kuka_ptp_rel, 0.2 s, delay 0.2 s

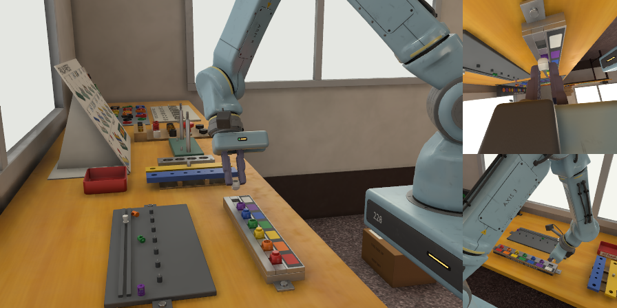R joints 27 37 -2 117 23 58 14, 452 -118 65, 0 52 -86, -100 0 0, 13. Torso joints 450. Base. Camera 626 693 321, -20 -95 -24, -98 21 -1

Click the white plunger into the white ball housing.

PTP_REL {A1 -9.19, A2 -1.44, A3 -4.69, A4 2.53, A5 -8.61, A6 -9.62, A7 16.95}
GRIP(8.8)
SET_torso({t1 -0.8})
